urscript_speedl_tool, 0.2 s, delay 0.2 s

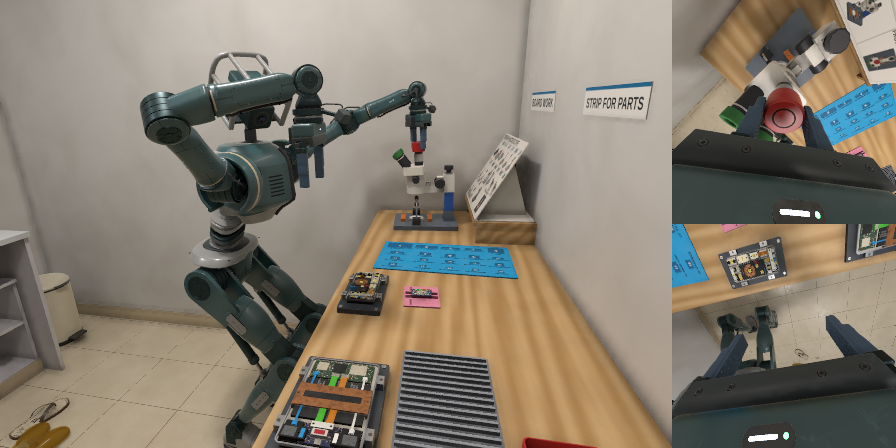R -61 152 885, 0 100 0, -23 0 -97, 110. L 318 160 1555, 3 100 0, 40 -1 -91, 49. Base. Camera 484, -1 29 96, 100 5 0

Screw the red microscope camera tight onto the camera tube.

speedl(in_tool([0.000, 0.000, 0.000, 0.00, 0.00, 0.00]), a=5) # right
rq_move(0) # right
speedl(in_tool([0.000, 0.000, -0.004, -0.01, -0.01, 0.31]), a=5) # left
rq_move(163) # left
set_base([0.000, 0.000, 0.00])
